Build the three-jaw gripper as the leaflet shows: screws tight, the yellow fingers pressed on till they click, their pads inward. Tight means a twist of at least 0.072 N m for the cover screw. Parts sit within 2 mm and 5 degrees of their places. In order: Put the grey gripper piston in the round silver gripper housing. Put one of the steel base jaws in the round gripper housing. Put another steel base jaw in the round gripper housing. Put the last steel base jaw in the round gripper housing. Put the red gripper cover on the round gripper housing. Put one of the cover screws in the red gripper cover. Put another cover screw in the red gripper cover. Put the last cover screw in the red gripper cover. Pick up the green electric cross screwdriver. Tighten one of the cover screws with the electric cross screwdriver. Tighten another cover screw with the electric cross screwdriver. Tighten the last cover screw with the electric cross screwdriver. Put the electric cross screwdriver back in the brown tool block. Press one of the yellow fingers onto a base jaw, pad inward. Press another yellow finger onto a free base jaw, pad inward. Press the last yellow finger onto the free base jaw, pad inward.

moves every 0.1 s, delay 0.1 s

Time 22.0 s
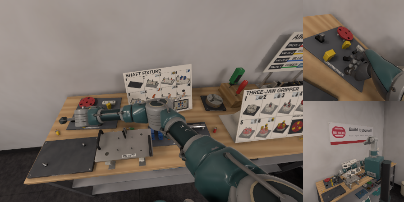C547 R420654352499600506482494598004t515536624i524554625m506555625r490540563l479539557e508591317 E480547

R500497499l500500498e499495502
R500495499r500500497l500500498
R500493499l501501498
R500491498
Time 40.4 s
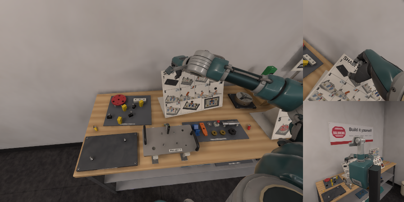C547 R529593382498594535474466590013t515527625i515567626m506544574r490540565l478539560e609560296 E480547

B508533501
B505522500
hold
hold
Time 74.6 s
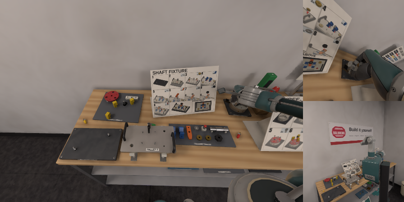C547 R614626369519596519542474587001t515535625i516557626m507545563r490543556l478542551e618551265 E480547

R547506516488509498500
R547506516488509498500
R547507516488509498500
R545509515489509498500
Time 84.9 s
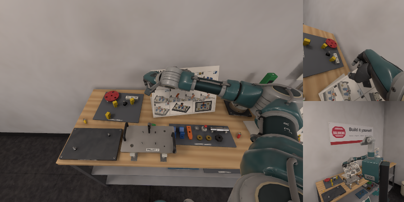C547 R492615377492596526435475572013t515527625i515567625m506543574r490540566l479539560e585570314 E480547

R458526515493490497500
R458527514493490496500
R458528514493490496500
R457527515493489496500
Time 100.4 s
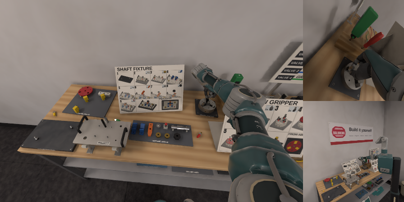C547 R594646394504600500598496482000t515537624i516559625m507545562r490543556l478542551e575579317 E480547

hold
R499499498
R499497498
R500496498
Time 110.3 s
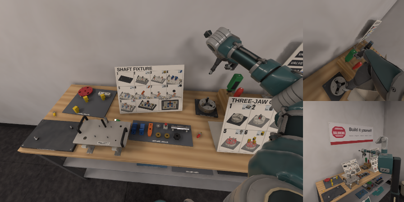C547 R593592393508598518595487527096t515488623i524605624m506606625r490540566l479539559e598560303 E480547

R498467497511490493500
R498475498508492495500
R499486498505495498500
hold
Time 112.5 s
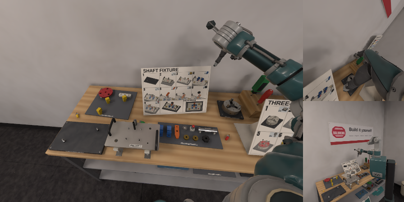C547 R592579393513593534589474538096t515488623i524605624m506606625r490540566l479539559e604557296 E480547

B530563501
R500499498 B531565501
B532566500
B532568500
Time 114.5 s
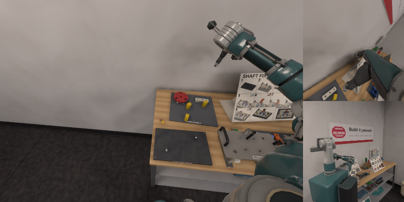C547 R593579393513593534589474538096t515488623i524605624m506606625r490540566l479539559e605557295 E480547

B508517500
B506511500
B503506500
hold
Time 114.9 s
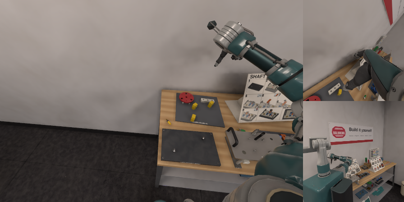C547 R593579393513593534589474538096t515488623i524605624m506606625r490540566l479539559e606557295 E480547

hold
hold
hold
hold
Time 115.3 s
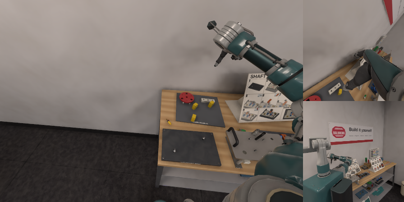C547 R593579393513593534589474538096t515488623i524605624m506606625r490540566l479539559e604557295 E480547

hold
hold
hold
R496506500499500501500
R492514502498500501500
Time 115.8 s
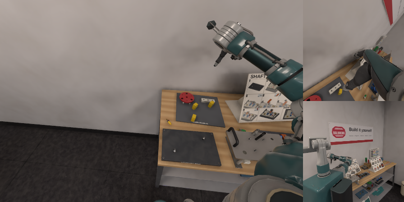C547 R593579393513593534589474538096t515488623i524605624m506606625r490540566l479539559e605557295 E480547

R488521504496501502500
R486526505495501502500
R482533506494501503500
R480539507494501503500
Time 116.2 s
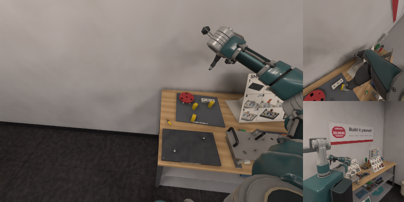C547 R589588395511595529590478539096t515488623i524605624m506606625r490540566l479539559e602559299 E480547

R478542508493501504500
R478543509493500504500
R478543509493500503500e480511517
R479543508493500502500
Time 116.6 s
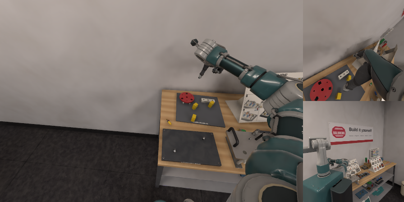C547 R580605399506598519591487539096t515488623i524605624m506606625r490540566l479539559e595565306 E480547

R478542508493500501500
R478543508493500501500
R478542509493500501500
R479542508493500501500
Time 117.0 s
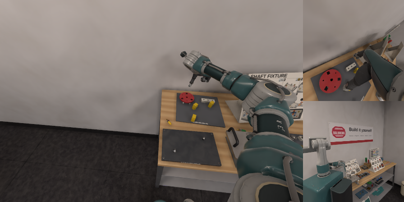C547 R571624403504600508591493540096t515488623i524605624m506606625r490540566l479539559e585571313 E480547

R481541506495500501500
R485539504496500500500
R491532502e477511508
R496525500
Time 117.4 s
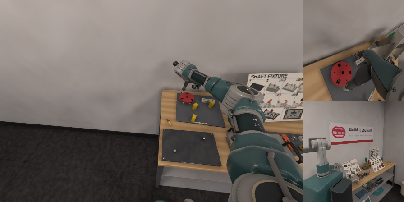C547 R563642405502600499591498541096t515488623i524605624m506606625r490540566l479539559e572578319 E480547

R500517499
R500513498
R500506498
R499502498500500500500
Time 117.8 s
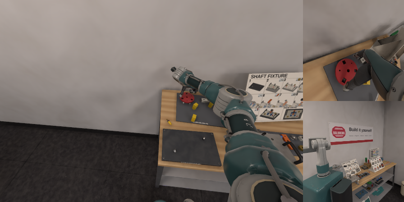C547 R563651406503600499591498541096t515488623i524605624m506606625r490540566l479539559e568581320 E480547

hold
hold
R499503498
R499508498
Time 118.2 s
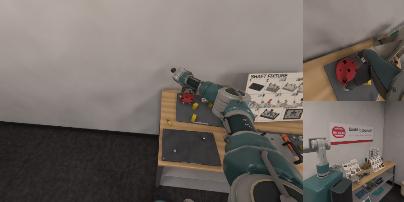C547 R563652406502600499591498541096t515488623i524605624m506606625r490540566l479539559e568581320 E480547

R499510498
R499508498
R500505498500500500500
R500503498
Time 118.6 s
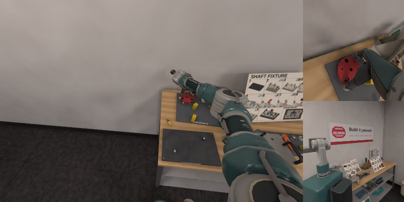C547 R562656406502600499591498541096t515488623i524605624m506606625r490540566l479539559e566583320 E480547

hold
hold
hold
R499500498
R499501498
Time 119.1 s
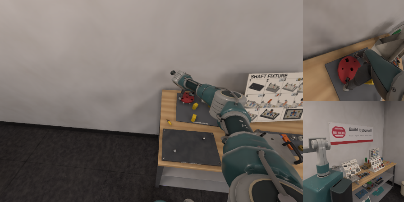C547 R563657406502600498591499541096t515488623i524605624m506606625r490540566l479539559e566584320 E480547

R500502498
R500503499
R499503498
R499502498
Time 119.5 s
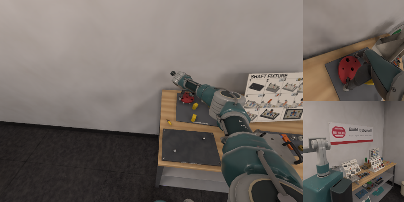C547 R563658406502600498591499541096t515487623i524605624m506606625r490540566l479539559e565584320 E480547

hold
R499500498
Rt501501500
Rt501505502m500497500
Rm500495500
hold
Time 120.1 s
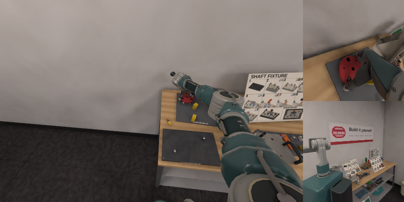C547 R562659406502600498591498541096t515488623i524606624m506605625r490540566l479539559e564585320 E480547

Rt500511503i500496502m500497501r500500499
Rt500519503i500492502m500494501r500500497l500500498
Rt500526504i499489503m500490501l501500497
Rt500524503m500489501r500500497
Rr500500497l501501497
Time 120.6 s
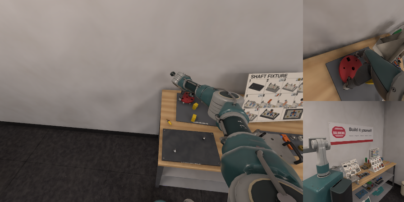C547 R562659406502600498591499541096t515491624i524606624m506605625r490540563l479539557e565585320 E480547

Rm500488501r500500497
Rr500500497l500500498
R500499498r500500497l500500498
R500497498
R500496498i499489503r500501497l500501498
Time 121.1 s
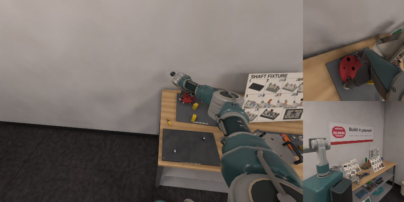C547 R562659406502600498591499541096t515491624i524606624m506605625r490540560l479540554e565585320 E480547

R500493499
R499490498
R498486498t500521503r500501499l500501499
R499483498
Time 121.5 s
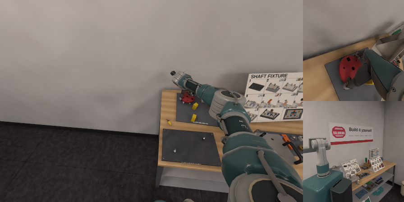C547 R563657406502600498591499541096t515492624i524606624m506605625r490541557l478541552e566584320 E480547

R500481498
R500482498r499501499
R499483499
R499486499
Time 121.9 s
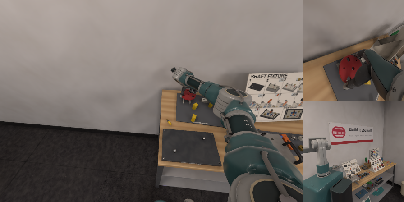C547 R563651406502600499591498541096t515491624i524606624m506605625r490542556l478542552e568581319 E480547

R499491498
hold
hold
hold
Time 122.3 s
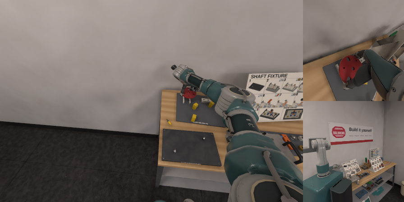C547 R563647406502600498591499541096t515491624i524606624m506605625r490542556l478542551e570580319 E480547

R499491498
R499483498
R502475495
R505472491e514487497
R513472482e526485490
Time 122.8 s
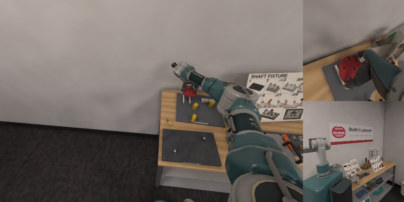C547 R563642405502600499591498541096t515491624i524606624m506605625r490542556l478542551e572578319 E480547

R520474473
R525475467
R526477465500500501500
R525478465
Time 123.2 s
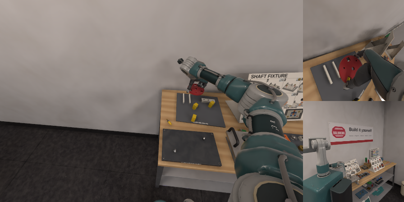C547 R572629394502600499591498541096t515491624i524606624m506605625r490542556l478542551e590571309 E480547

R525478466
R525479466
R525479466
R526478465
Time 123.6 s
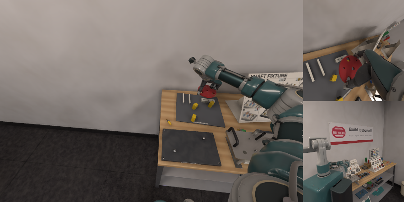C547 R581622382502600499591499541096t515491624i524606624m506605625r490542556l478542551e600566300 E480547

R526478466
R528476471
R529473479500500501500
R531470492
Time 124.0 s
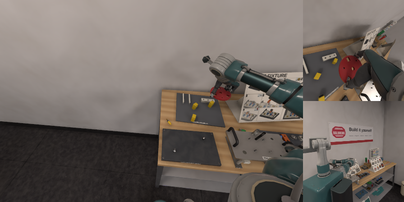C547 R593613369502600499591499541096t515491624i524605624m506605625r490542556l478542551e610560286 E480547

R532469503
R532469510
R531469513
R531468514
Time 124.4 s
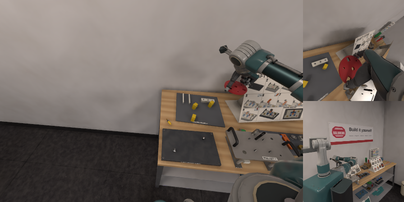C547 R606601369501600499591500541096t515491624i524605624m506605625r490542556l478542551e613557281 E480547

R531468513501500500500
R531468513
R531469513
R530471512
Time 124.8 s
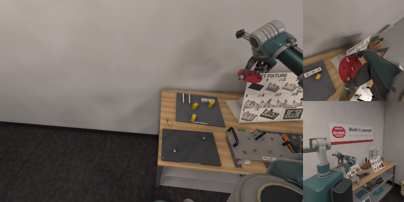C547 R620588376500600499591500541096t515491624i524605624m506605625r490542556l478542551e611557284 E480547

R527472511
R522476509
R516482506
R508490502
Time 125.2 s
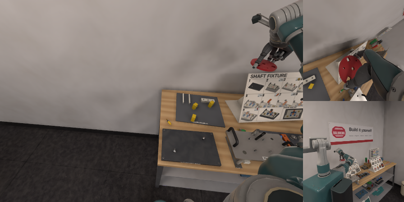C547 R632577381500600499591501541096t515491624i524605624m506605625r490542556l478542551e607556292 E480547

Re500495500
hold
R499498498501500500500
hold
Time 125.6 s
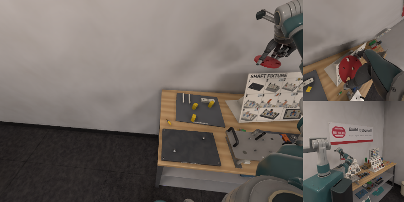C547 R634574382500600500591500541096t515491624i524605624m506605625r490542556l478542551e606555293 E480547

hold
R499499498t500520503i498489503m501488501r500501500l500500499 B499498500
B498495500
B496491500
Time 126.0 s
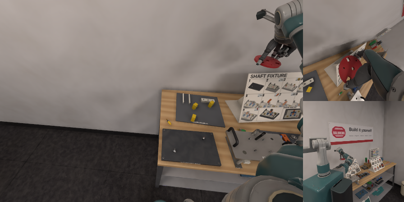C547 R634574382500600500591500541096t515491624i524605624m506605625r490542556l478542551e606555293 E480547

B494488500
B492484500
B490481500
B489477500
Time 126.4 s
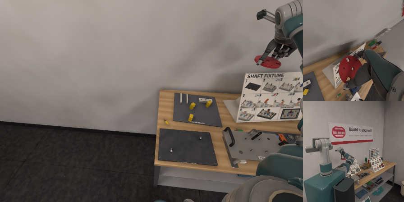C547 R634574382500600500591500541096t515491624i523605624m506605625r490543556l478542551e608555293 E480547

B488474500
B486471500
B485469500
B483467500
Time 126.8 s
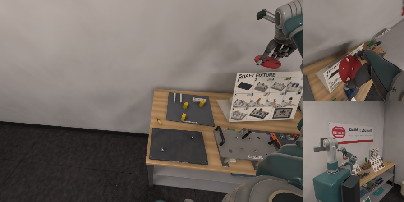C547 R634574382500600500591500541096t515491624i523605625m506605625r490543556l478542551e606555293 E480547

B482464500
B481461500
B481459500
B480458500
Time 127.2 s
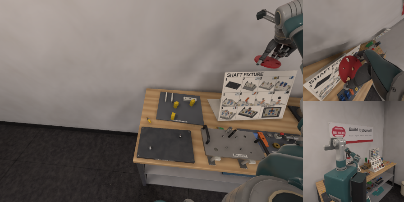C547 R634574382500600500591500541096t515491624i523605625m506605625r490543556l478542551e607555293 E480547

B479456500
B478455500
B477454500
B477454500
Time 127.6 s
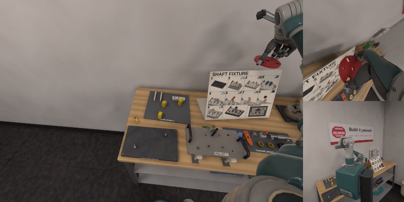C547 R634574382500600500591500541096t515491624i523605625m506605625r490543556l478542551e609555292 E480547

B477453501
B477453501
B477453500
B478453500
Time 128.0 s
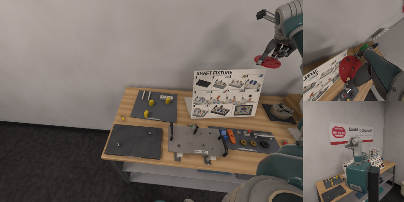C547 R634574382500600500591500541096t515491624i523605625m506605625r490543556l478542551e606555293 E480547

B478454500
B478455500
B479456500
B480457500
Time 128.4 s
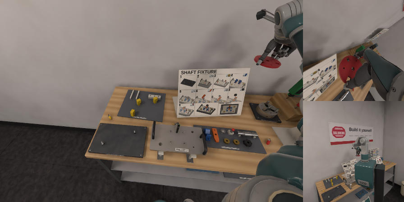C547 R634574382500600500591500541096t515491624i523605625m506605625r490543556l478542551e606555293 E480547

B480459500
B481462500
B482464500
B484466500
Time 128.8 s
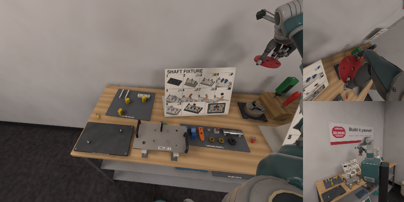C547 R634574382500600500591500541096t515491624i523605625m506605625r490543556l478542551e606555293 E480547

B485469500
B486472500
B487474500
B489477501
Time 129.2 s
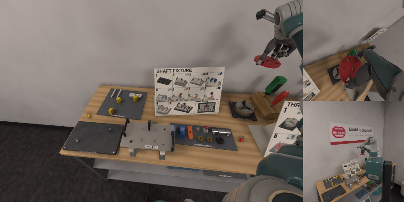C547 R634574382500600500591500541096t515491624i523605625m506605625r490543556l478542551e606555293 E480547

B491481500
B492485500
B494488500
B496491500
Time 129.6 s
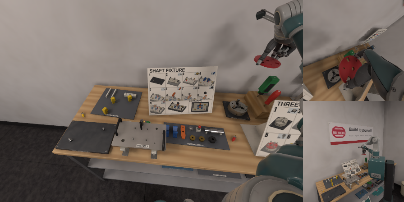C547 R634574382500600500591500541096t515491624i523605625m506605625r490543556l478542551e606555293 E480547

B498494500
hold
hold
hold
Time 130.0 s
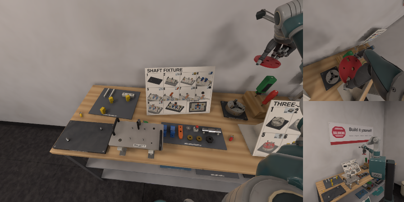C547 R634574382500600500591500541096t515491624i523605625m506605625r490543556l478542551e606555293 E480547

hold
hold
R500506498
R500514498
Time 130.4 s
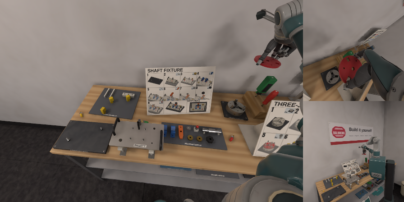C547 R634574382500600500591500541096t515491624i523605625m506605625r490543556l478542551e606555293 E480547

R500521497
R499526497
R500534497500501499500t499519503
R501541497
